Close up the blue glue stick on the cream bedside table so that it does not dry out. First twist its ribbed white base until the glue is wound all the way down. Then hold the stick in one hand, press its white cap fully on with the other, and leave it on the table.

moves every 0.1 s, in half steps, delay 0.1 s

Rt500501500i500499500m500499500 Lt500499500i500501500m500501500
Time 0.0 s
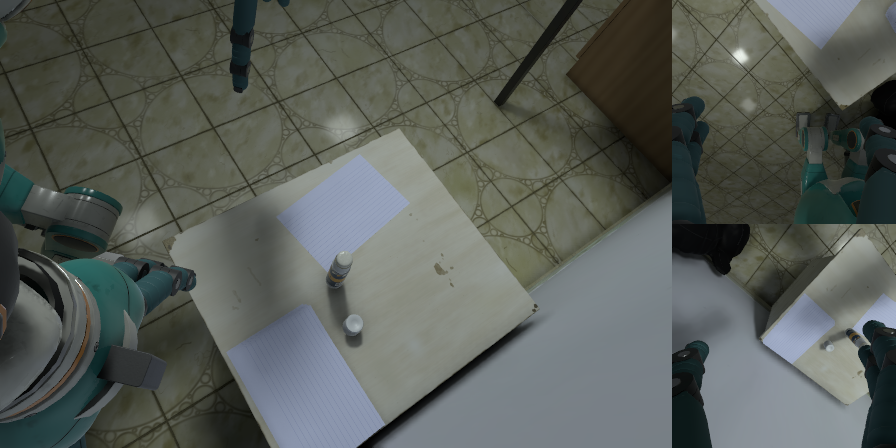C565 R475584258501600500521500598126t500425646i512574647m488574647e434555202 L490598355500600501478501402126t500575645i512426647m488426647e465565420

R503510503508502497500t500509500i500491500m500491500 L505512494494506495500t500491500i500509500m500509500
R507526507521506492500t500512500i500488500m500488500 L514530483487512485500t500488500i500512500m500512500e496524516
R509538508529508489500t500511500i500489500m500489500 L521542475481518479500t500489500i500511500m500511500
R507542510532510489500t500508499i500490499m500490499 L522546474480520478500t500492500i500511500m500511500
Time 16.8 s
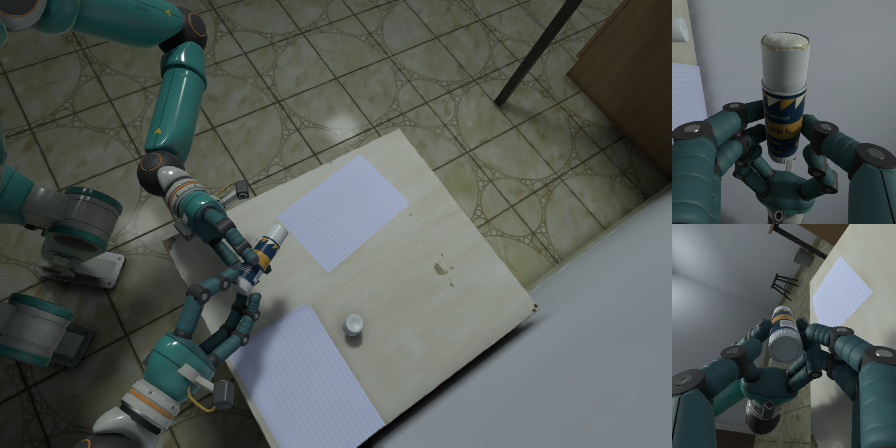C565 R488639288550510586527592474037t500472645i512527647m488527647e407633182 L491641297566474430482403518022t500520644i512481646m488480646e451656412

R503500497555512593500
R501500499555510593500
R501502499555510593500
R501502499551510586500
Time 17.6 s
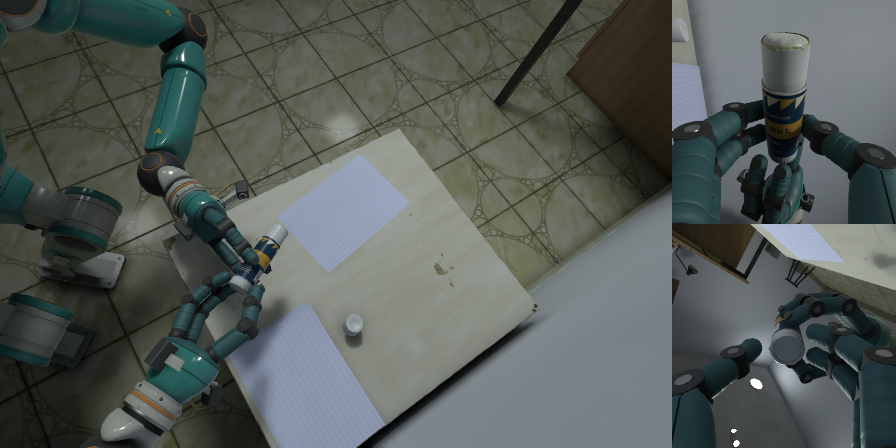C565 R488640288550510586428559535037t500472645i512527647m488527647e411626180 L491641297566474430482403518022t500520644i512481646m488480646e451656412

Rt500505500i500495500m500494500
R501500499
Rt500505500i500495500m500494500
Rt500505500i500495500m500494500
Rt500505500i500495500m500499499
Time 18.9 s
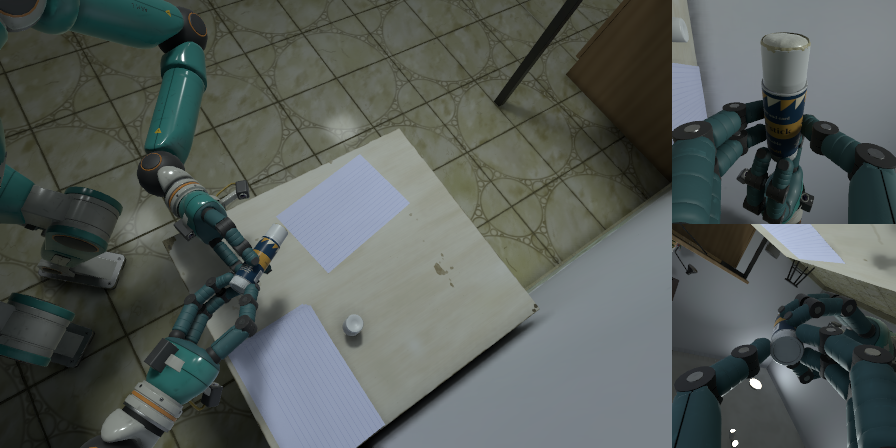C565 R488640288550510586428560535020t500482645i512518646m488520647e411626180 L491641296566474430482403518022t500520645i512481646m488480646e451656412

hold
R500498500488498481500t500513495m500487496
R500498500464492442500i500490496
R499498501449488414500i500489496
R499500501446488405500t500515495m500486496
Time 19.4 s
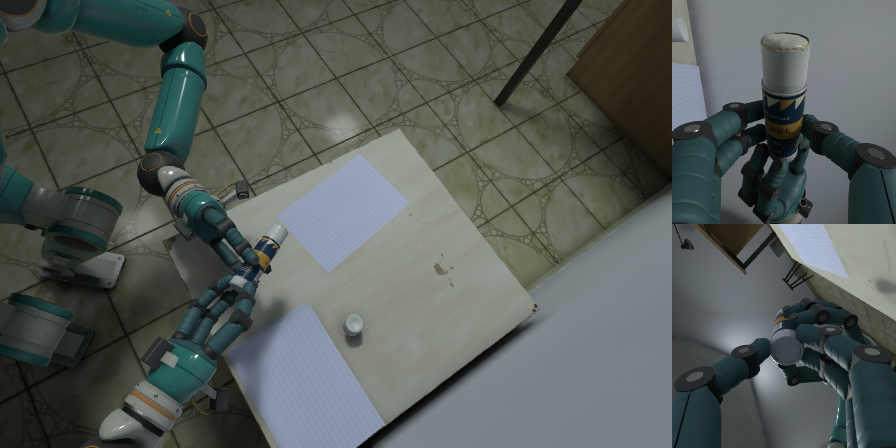C565 R488639288550510586448583520020t500482645i512518646m488520647e410626180 L491641296566474430482403518022t500520645i512481646m488480646e451656412

R499500501446488405500t500516493i500487495m500485495
R499500501444488405500e492520506
R499500501444488405500 Lm500526488
R496502502444488405500
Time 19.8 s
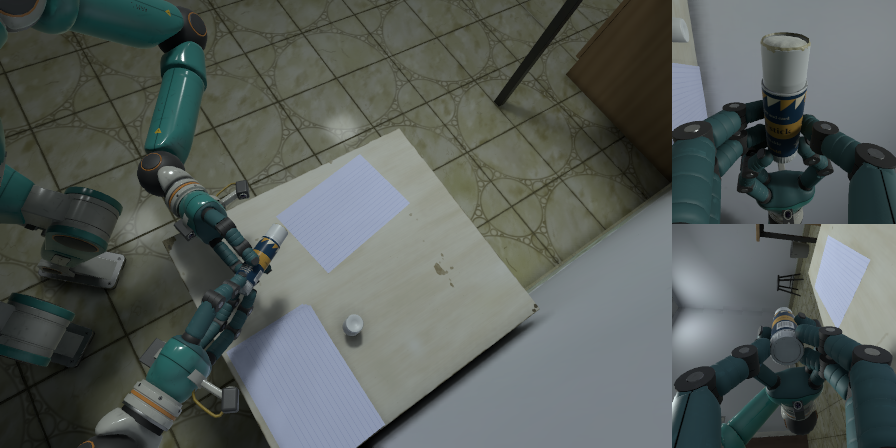C565 R488639288550510586516597480020t500482645i512518646m488520647e408632182 L491641297566474430482403518022t500520645i512481646m488480646e450656412

R497504500445488404500
R499502501445488404500e488534513
R500502500444488405500
R500502500444488405500
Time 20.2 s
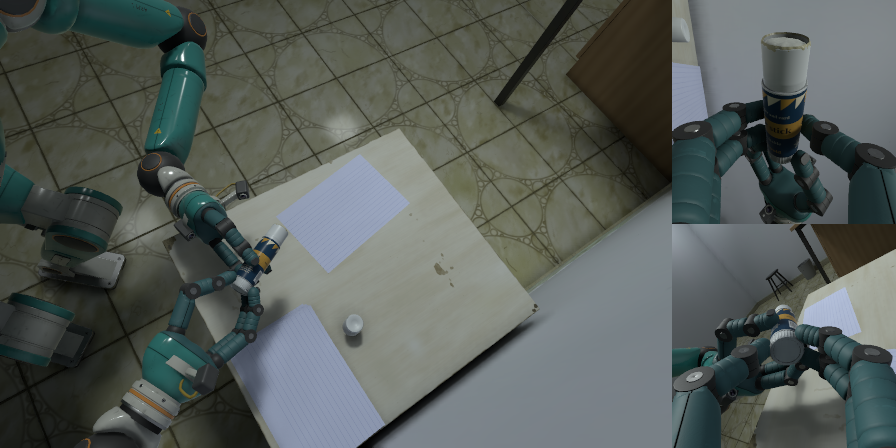C565 R488639288550510586574547452020t500482645i512517646m488520647e405640185 L491641296566474430482403518022t500520645i512481646m488480646e450656412

R500504500444488405500
R500504500444488405500
R501504499445488404500
R501504499445488404500
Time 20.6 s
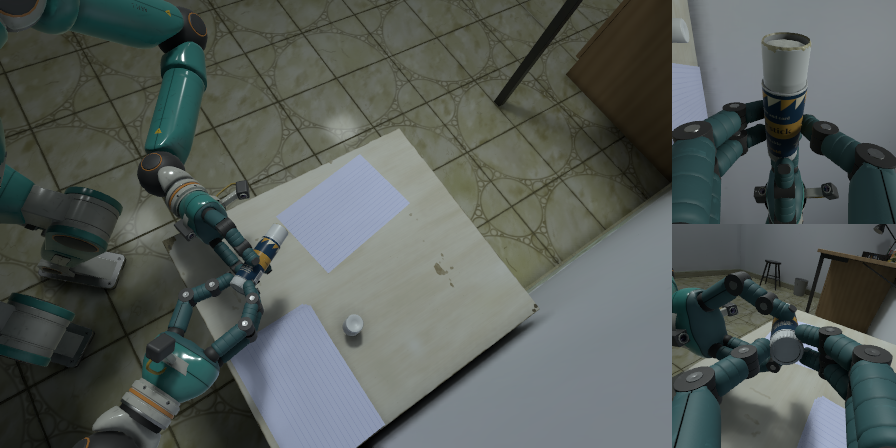C565 R487640288550510586583467456020t500482645i512517646m488519647e404645187 L491641296566474430482403518022t500520645i512481646m488480646e451656412

R501504499444488405500
R501502499444488405500
R503502500444488405500e497506506
R504502498445488404500
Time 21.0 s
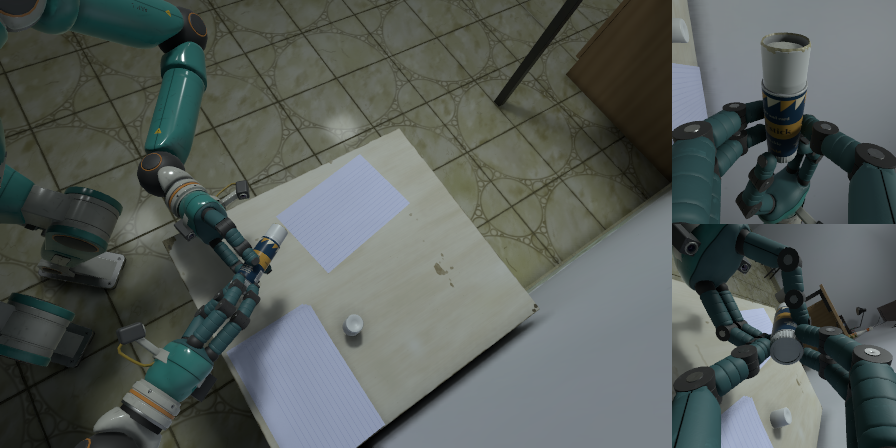C565 R488640288550510586539409488020t500482645i512517646m488519647e402649190 L491641296566474430482403518022t500520645i512481646m488480646e451656412

R504502498444488403500
R501502499444488405500
R501500499444488405500
R503498500445488404500e501504501
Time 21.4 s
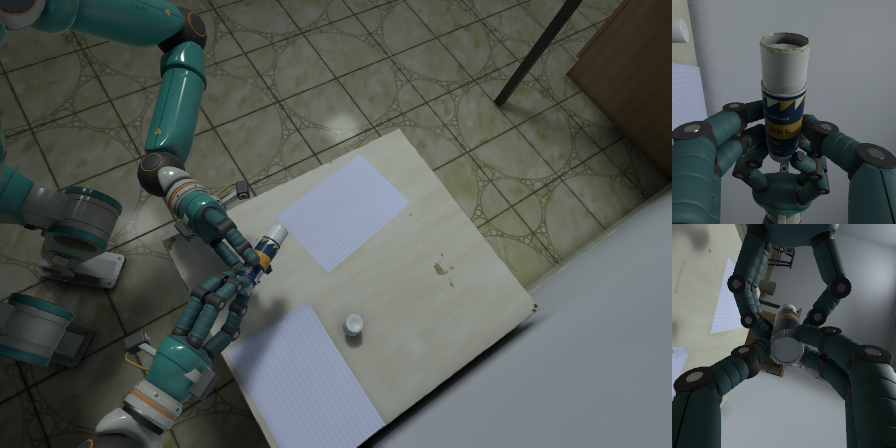C565 R488640288549510586469409528020t500482645i512517646m488519647e401652192 L491641296566474430482403518022t500520644i512481646m488480646e450656412

R503498500444488403500
R499500501515502525500 L500500500
R496502502537508565500i500484495m500489496
hold
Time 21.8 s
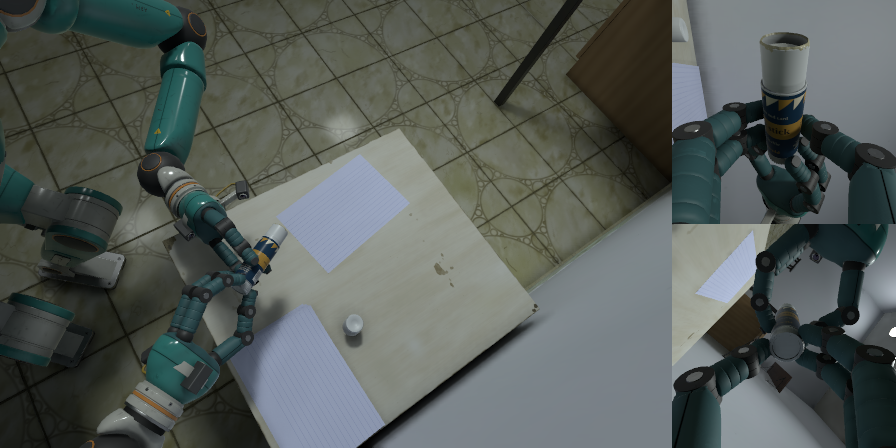C565 R488640288549509586440432542019t500482645i512520646m488516646e401652192 L491641296566474430481404519022t500519644i512481646m488480646e450656412

hold
hold
R500500500487496479500
R500500500475494457500
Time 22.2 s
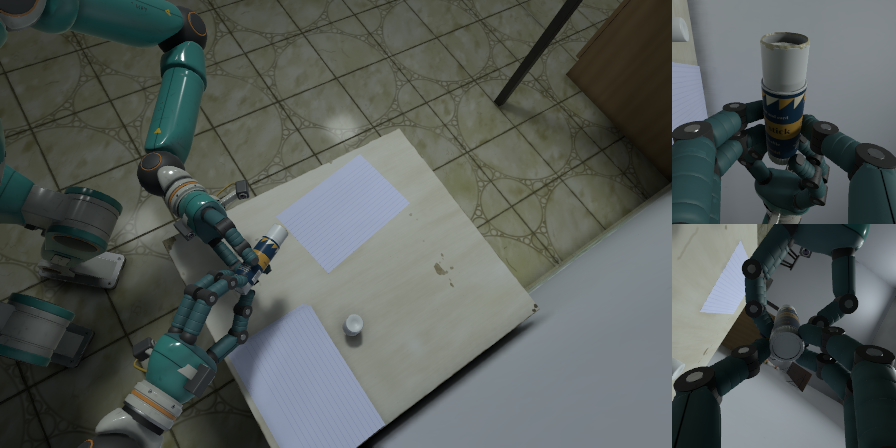C565 R488640288550510586453420536019t500482645i512520647m488517646e401652192 L491641296566474429482403518022t500519644i512481646m488480646e450656412

R500500500470494447500
R500502500469494446500
R500502500469494446500
R500502500470494450500i500483494m500491497
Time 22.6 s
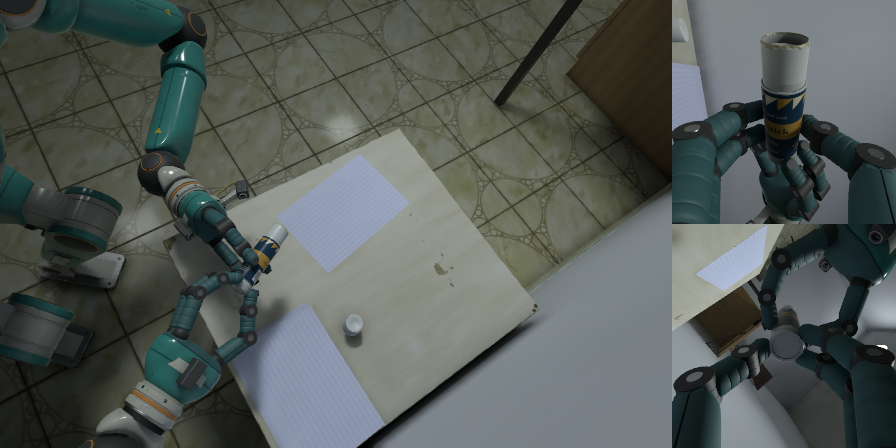C565 R488640288550509586428448547019t500482645i512520647m488516646e401653193 L491641297566474429481403518022t500519644i512480646m488480646e450656412

R500500500510502521500 L500498500500500500500t500475490i500524490
Ri500481493m500494498 L500498500
hold
hold
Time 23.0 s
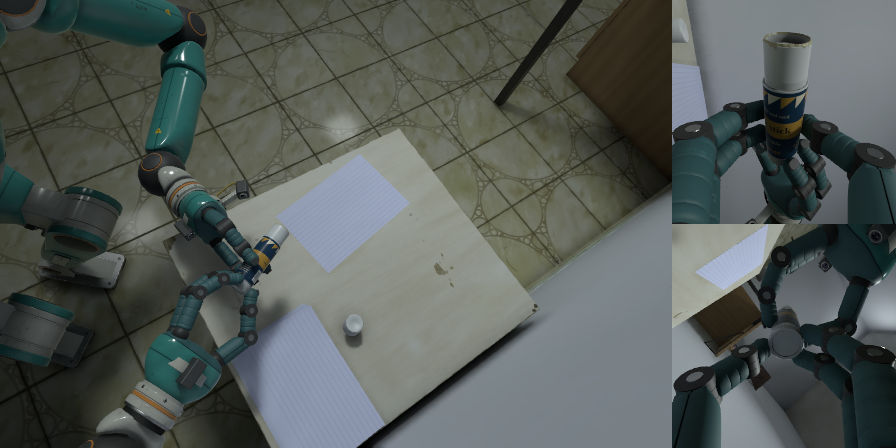C565 R488639288549510586428449547018t500482645i512521647m488514646e401653193 L491641297566474429481404518022t500520645i512481646m488480646e450656412

hold
R500502500481496465500t500508497i500490497m500497499
R498502496463492437500t500499500i500499500m500499500 L503498503501500499500
R492504476468496453500t500498500i500501500m500502500 L516502515507502493500
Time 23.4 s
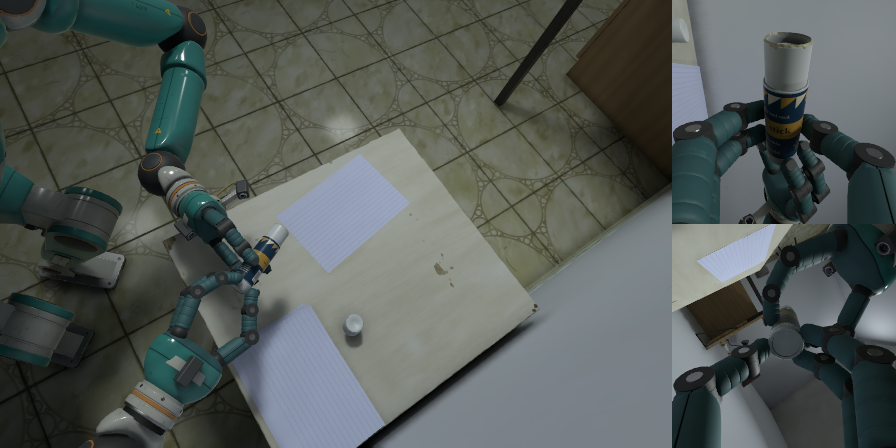C565 R488639288549509587423459548019t500482645i512521647m488514646e401654193 L491641297566474429481403518022t500520645i512481646m488480646e450656412

R492508456480502486500t500498500i500502500m500503500 L531506532515504487500
R512514461480508506500t500496500i500504500m500505500 L535508533521506481500t500473487i500522490m500525489
R536520479476512513500t500488500i500511499m500514500 L535510527525508477500
R552522489474516516500t500482500i500516499m500520500 L533512523526508475500
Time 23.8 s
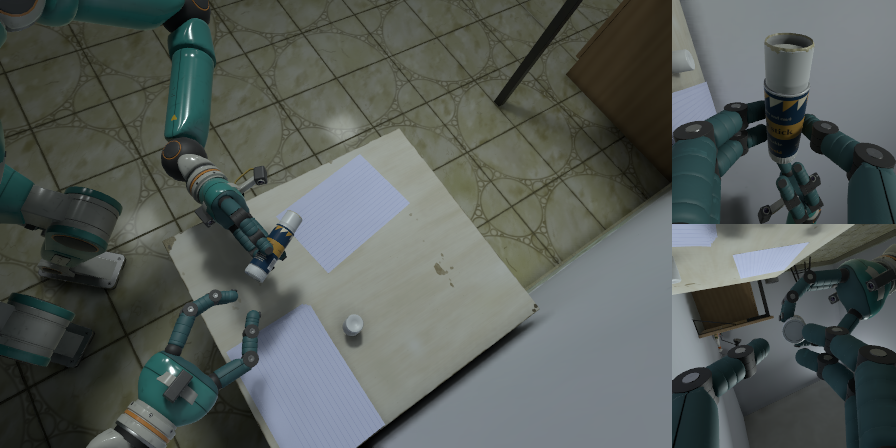C565 R488642281552518584418483554024t500479645i512523647m488517646e399649189 L496642301561475425472404509022t500520646i512482646m488481645e452649419

R553522490474516516500i500512499m500517500 L532510525526508475500
R553522490472514515500t500492500i500507500 L532510525526508475500
R553524490471514516500 L533510523528508474500
R554524493472516518500 L532510522528508474500
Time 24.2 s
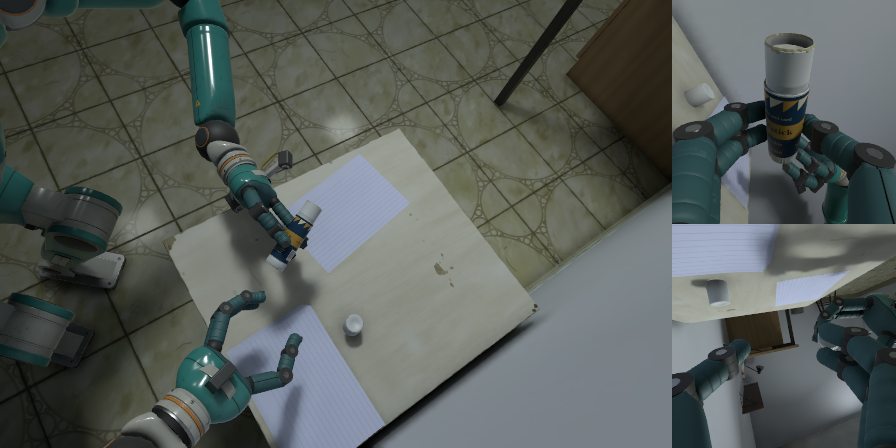C565 R501648278557542570427487567058t500462645i512537647m488537646e411644189 L503645307551481416452413491022t500520646i512482646m488481645e455638425

R552524494474516516500 L532508522526508475500
R552522494472514515500 L530510523526508475500
R554524493472514515500 L532510522528508474500
R554524493474514516500 L532508522526508475500
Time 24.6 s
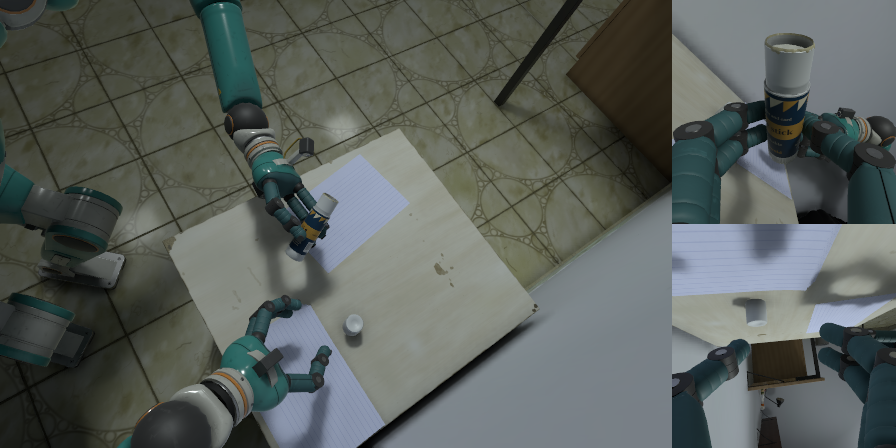C565 R513653277558562553436494577059t500462645i512538647m488538646e425640195 L510647311542489410435427478022t500520646i512482646m488481645e458628428

R548522493475514515500 L532508522526508475500
R528512496483508509500 L532508522528508474500
R508504500 L530508520528508474500
L530508520526508475500
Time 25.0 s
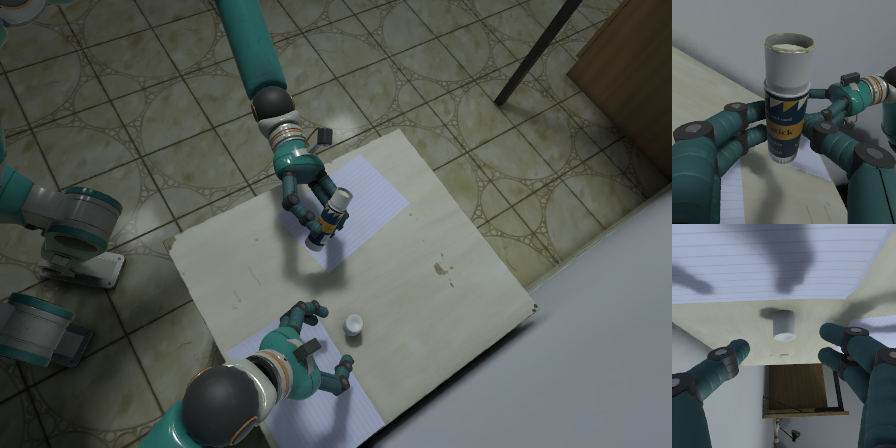C565 R521658275555574539443500582059t500462645i512538647m488538646e437636202 L516650316536500407421447470022t500520646i512482646m488481645e462619429

L530508523526508475500
L530508523528508474500
L530508520528508474500
L530508520526508475500
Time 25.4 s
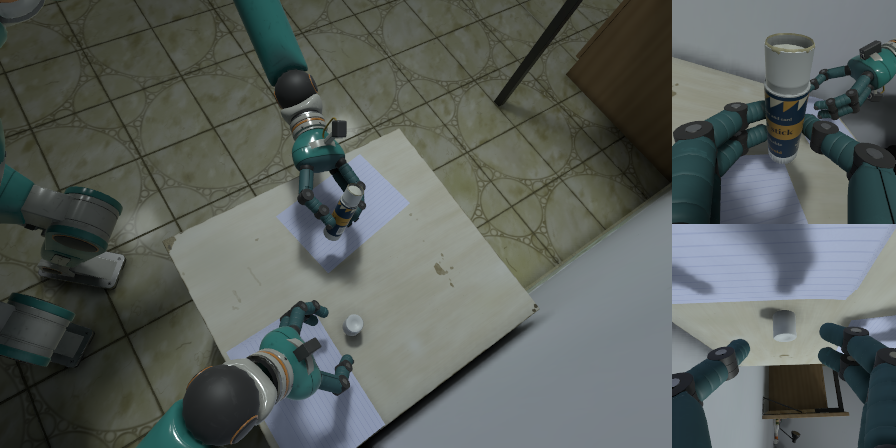C565 R521658275555574539443500582059t500462645i512538647m488538646e437636202 L522652320532510406412466467022t500520646i512482646m488481645e465611428

L530508520526508475500
L530508520528508474500e515464490
L527508518526508475500e514464488
L519504512515504484500e510478493
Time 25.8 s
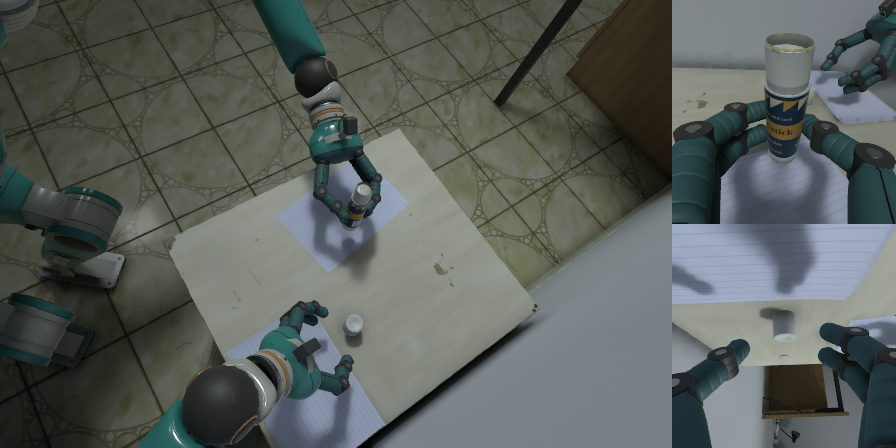C565 R521658275555574539443500582059t500462645i512538647m488538646e437637202 L530655325529524407405494469022t500520646i512482645m488481645e468604426

hold
Lt500472486i500521492m500524490
hold
hold
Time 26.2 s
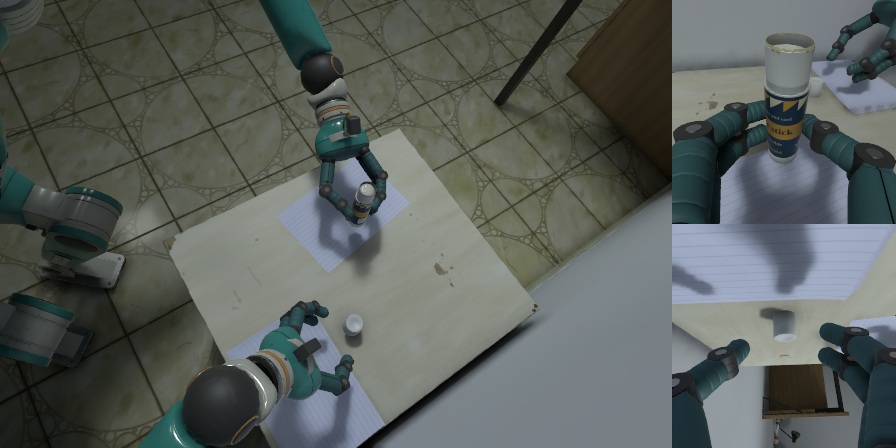C565 R521658275555574539443500582059t500462645i512538647m488538646e437637202 L531655326529527408405500470022t500520645i512482646m488481645e469601425

hold
R500502500
R500502500 L499500499
hold
hold
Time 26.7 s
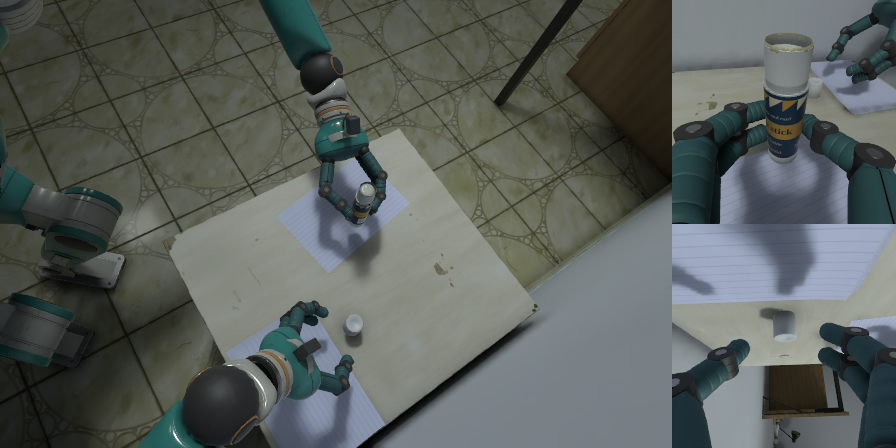C565 R521658275555574539443500582059t500462645i512538647m488538646e437637202 L531655326529527408405500470022t500520645i512482646m488481645e469601425

hold
R520510511t500505501i500495500m500495501
R539520520499502501500
R540530524t500504500i500495500m500495500
R532534522500500500500t500505499i500496499m500496499
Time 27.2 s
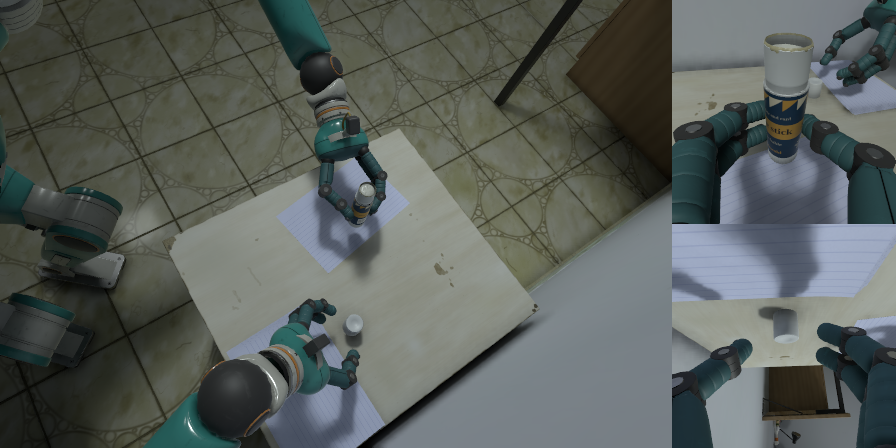C565 R525660278555574538443500582053t500465646i512535647m488535647e440637206 L531655326529527408405500470022t500520645i512482646m488481645e469601425

R526530516t500501500i500499500m500499500
R519524512 L500500500
R510512507
hold
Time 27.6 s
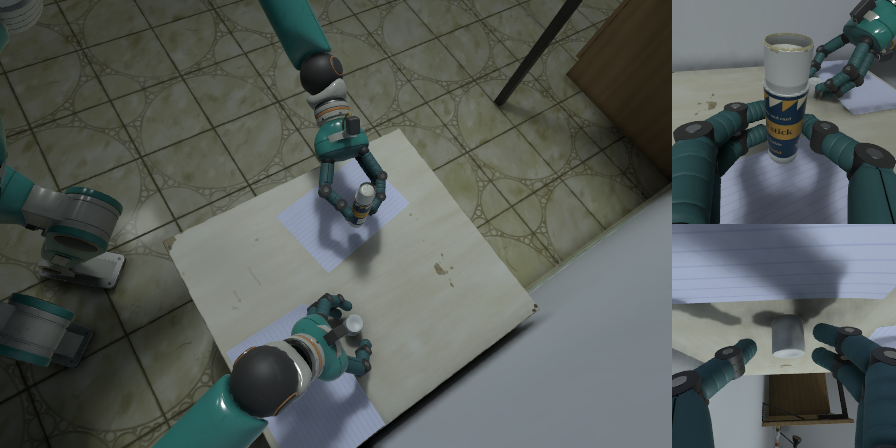C565 R531666282555574538443500582048t500467645i512532647m488532647e443640211 L531655326529527408405500470022t500520645i512482646m488481645e469601425

hold
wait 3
R499500499
hold
hold
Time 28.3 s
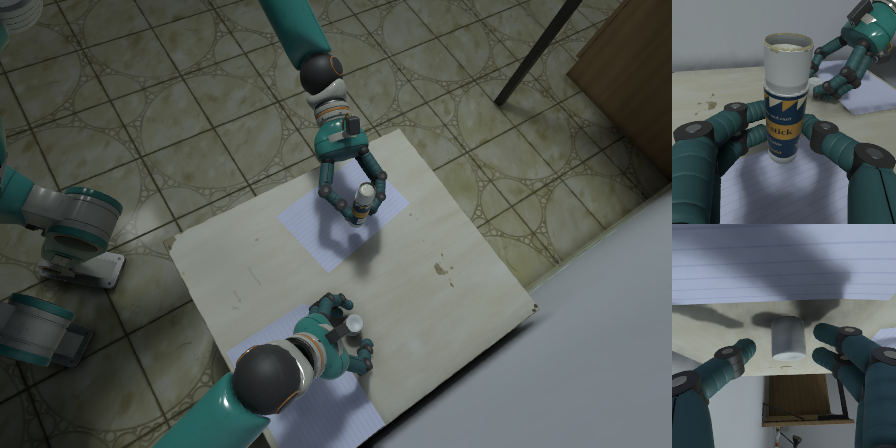C565 R531667282555574538443500582048t500467646i512533647m488532647e443640212 L531655326529527408405500470022t500520645i512482646m488481645e469601425

R500498500
hold
Rt500505500i500496500m500495500
R499500501i500495500
Rt500505500i500495500m500495500
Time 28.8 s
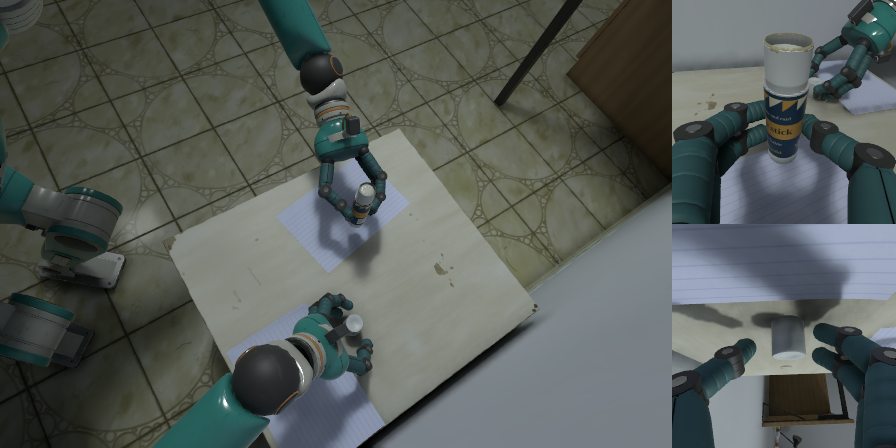C565 R531666282555574538443500582048t500467646i512533647m488532647e443640211 L531655326529527408405500470022t500520645i512482646m488481645e469602425

Rt500506500i500495500m500495500 Lt500472485i500521491m500523490
Rt500506500i500495500m500495500
Rt500506500i500495500m500495500
Rt500506500i500495500m500495500
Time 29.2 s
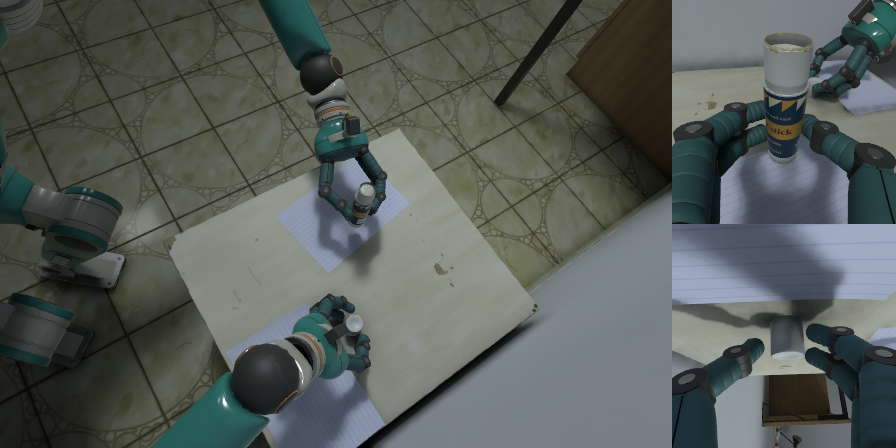C565 R531666282555574538443500582033t500475646i512526647m488525647e443640211 L531655326529527408405500470022t500520645i512482646m488481645e469602425

Rt500506500i500495500m500495500
Rt500503500i500495500m500498500
Rt500506498i500496499m500495499
Rt500517492i500488495m500486495
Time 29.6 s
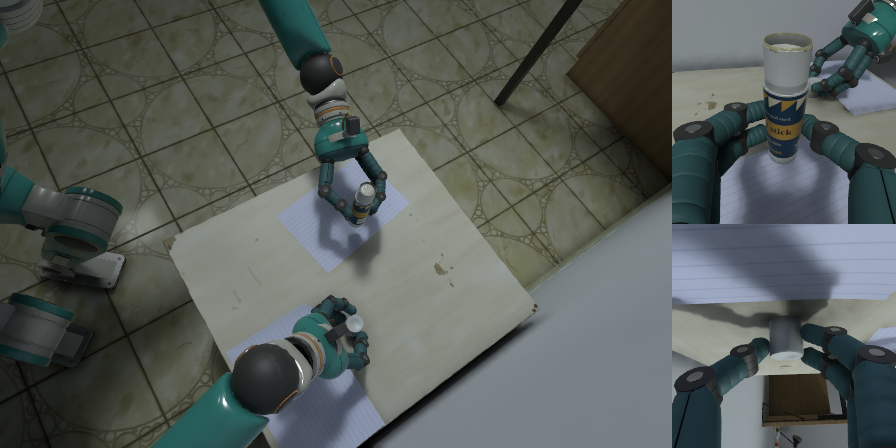C565 R531666282555574538443500582025t500480646i512521647m488522647e443640211 L531655326529527408405500470022t500520645i512482646m488480645e469601425

Rt500528486i500479492m500478491
R499496501t500529484i500477490m500476489 L498502496
R499474501501500499500i500476490m500475490 L491512472501500501500e514500485
R500448503504500496500m500476490 L481522444e521516475
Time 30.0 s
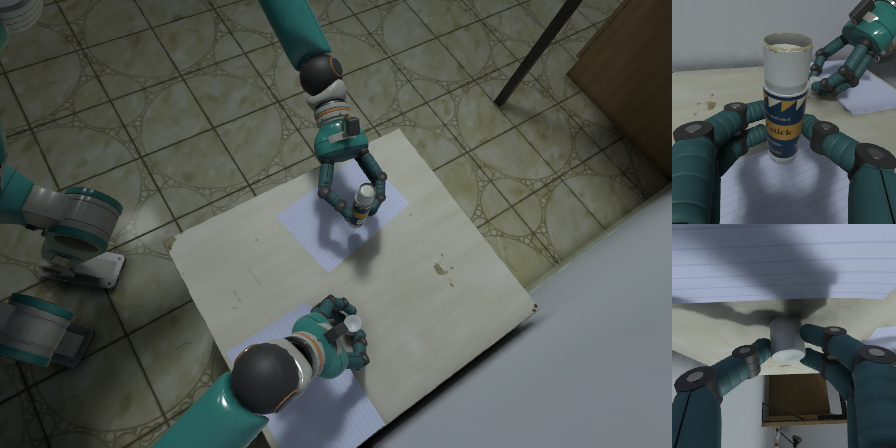C565 R531666282555574538443500582021t500483645i512521646m488520646e443640211 L531655325529527408405500470022t500520645i512482646m488480645e469602425

R497426509505500494500t500527486 L475526424504500501500e522536471
R495416514504500493500 L469532419
R492412517505500491500 L474526426503500500500
R489414523505500491500 L480518443
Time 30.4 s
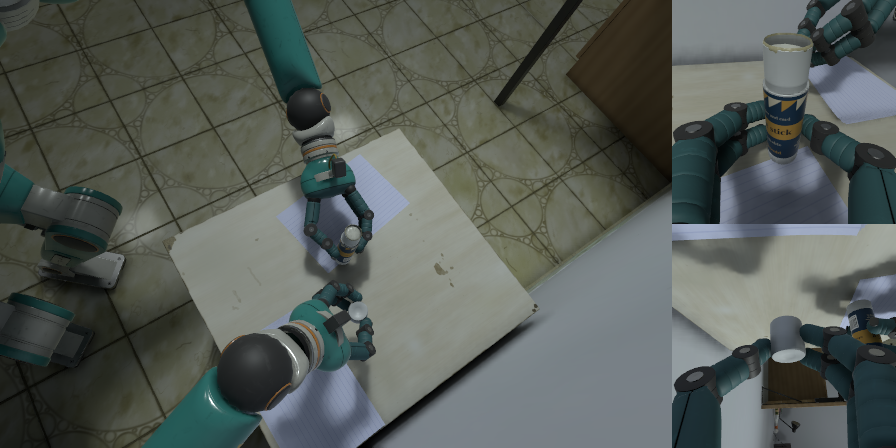C565 R530649284559570541443500582020t500483644i512521646m488520646e445635210 L525662309529529409405499470022t500520645i512482646m488480645e473608419

R480434542505500491500 L488512464
R472456559505500491500 L492512479
R469482562507500493500 L497508492
R472496553505500494500
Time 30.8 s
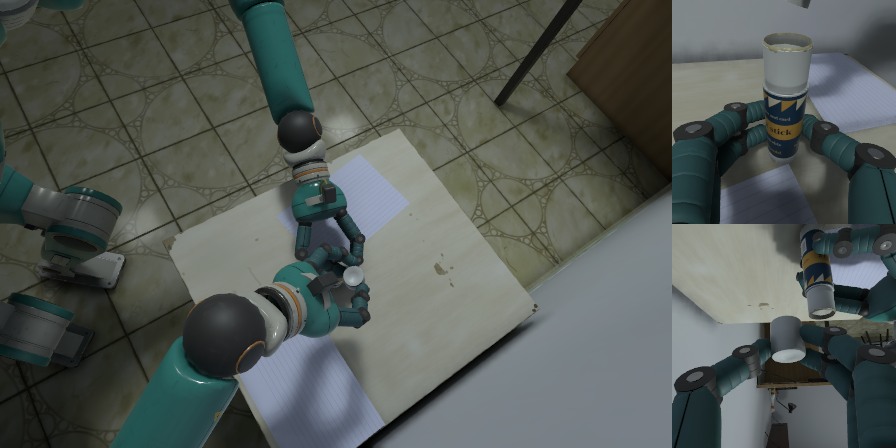C565 R525637294563564544443500582020t500483644i512521646m488520646e448632213 L522664301529530409405500470022t500520645i512482646m488480645e475616416

R483504533
hold
hold
hold
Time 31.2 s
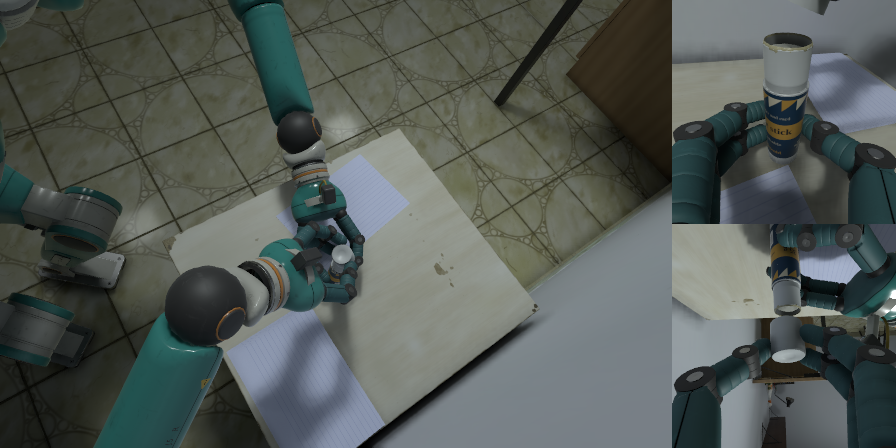C565 R522637300564562545443500582020t500483644i512521646m488520646e449634216 L522664302529530409405500470022t500520645i512482646m488481645e475617415

R499510501502498504500
R499520501503498508500
R499520501
R501514501500500503500
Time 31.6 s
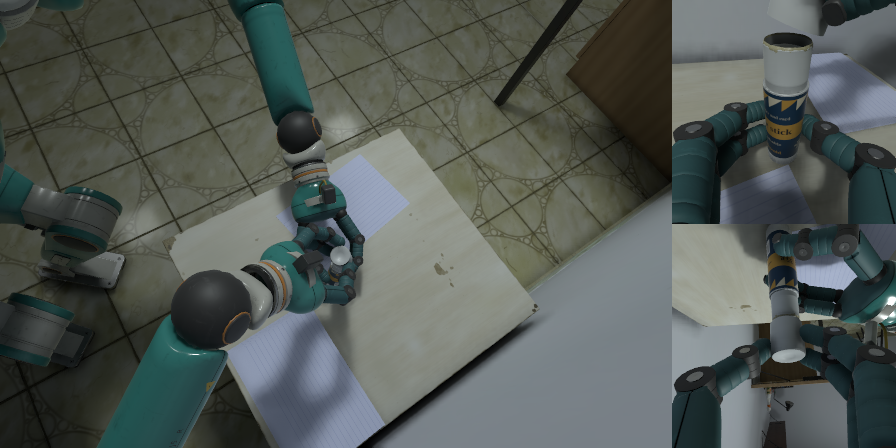C565 R522640300562564546442496582020t500483644i512521646m488520646e448634216 L522664302529530409405500470022t500520645i512482646m488481645e475617415

R506506505497500503500 Lm500523491
R512500508496500504500
R513500510492500512500
R510500507488500519500
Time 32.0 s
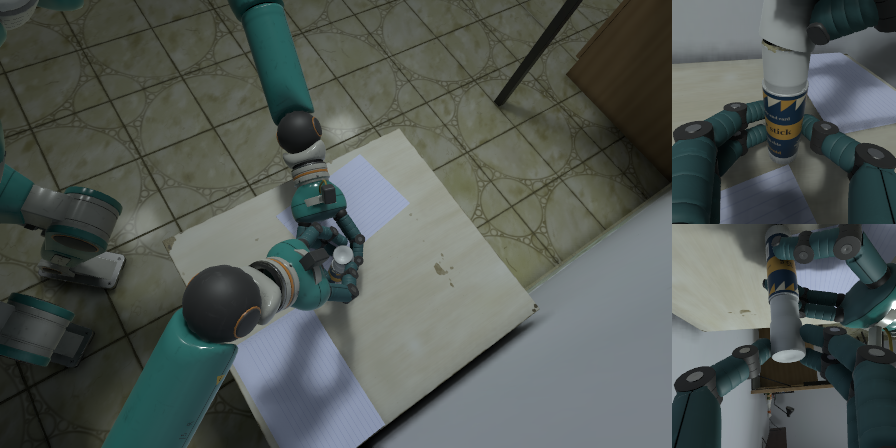C565 R523641301560566545442497582020t500483644i512521646m488520646e450634218 L522664302529530409405500470022t500520645i512481646m488480646e475617415

R507500504486500520500
R504504501488502519500
R501508501489502514500
R500510500490500513500
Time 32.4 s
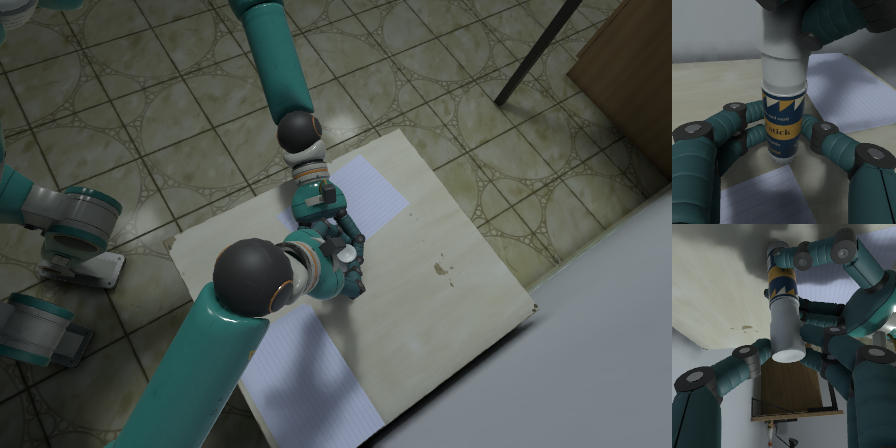C565 R524642302549579537444496582020t500483644i512521646m488520646e455628223 L522664302529530409405500470022t500520645i512481646m488480646e475617415

hold
R500502500
hold
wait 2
R500504500
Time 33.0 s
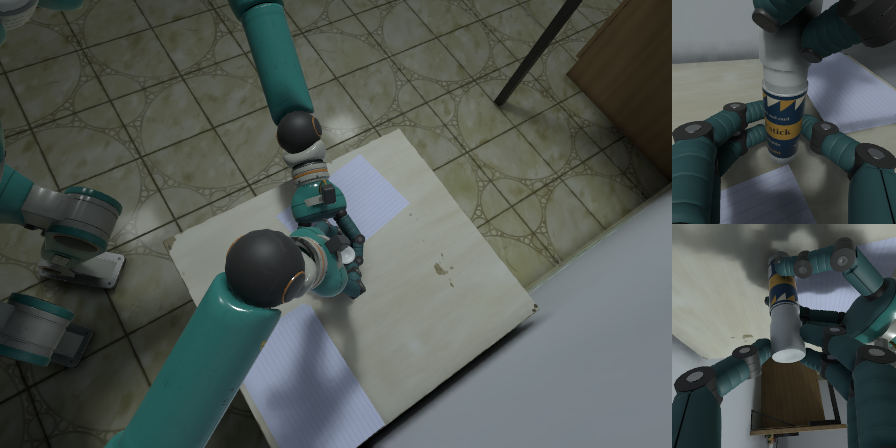C565 R524643302546582535444496582020t500483644i512521646m488520646e457626225 L522664302529530409405500470022t500520645i512481646m488480646e475617415

R500510500
R500512500
R500512500
R500512500t500526487
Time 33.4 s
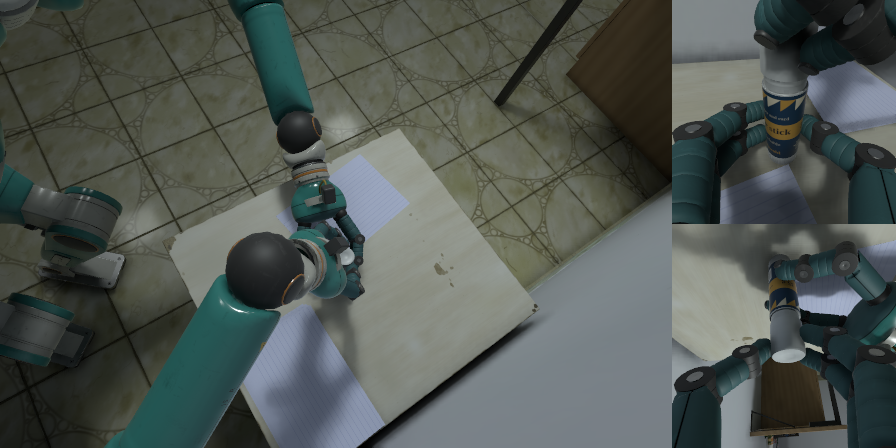C565 R524645302546582535444496582020t500483644i512521646m488520646e457627225 L522664302529530409405500470022t500520645i512481646m488480646e475617415

R500512500
R500510500
R499512499
R499516499
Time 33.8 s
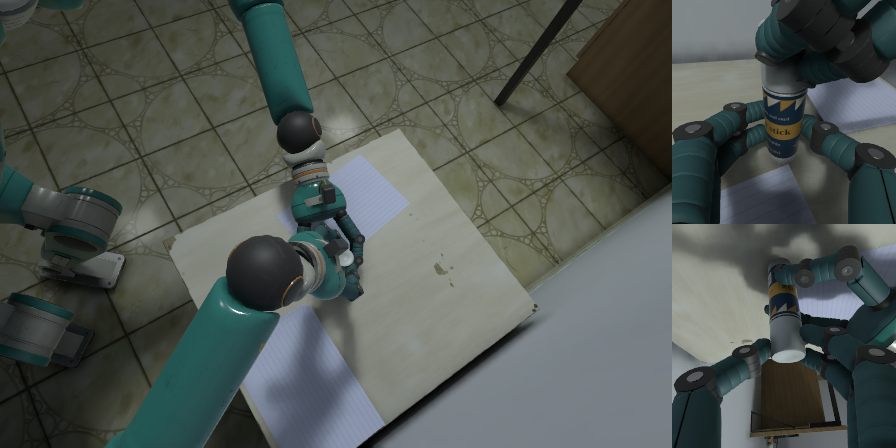C565 R524646302546581535443496582020t500483644i512520646m488520646e456628225 L522664302529530409405500470022t500520645i512481646m488480646e475617415

R500520497
R501524499
R499528499
R499530499
